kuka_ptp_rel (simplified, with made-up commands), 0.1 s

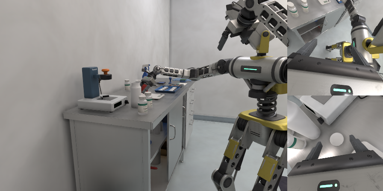R joints -3 74 18 74 -87 59 -33, 474 -611 983, 72 9 -69, 12 -99 0, 89. L joints 99 36 -47 99 -43 93 -7, 312 56 1289, -27 -70 -66, -96 15 23, 110. Torso joints 412. Camera 1023 721 1257, -39 -90 -21, -92 40 -2

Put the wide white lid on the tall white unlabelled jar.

R: PTP_REL {A1 0.78, A2 0.13, A3 -0.98, A4 -0.48, A5 0.27, A6 0.11, A7 0.06}
R: GRIP(89.0)
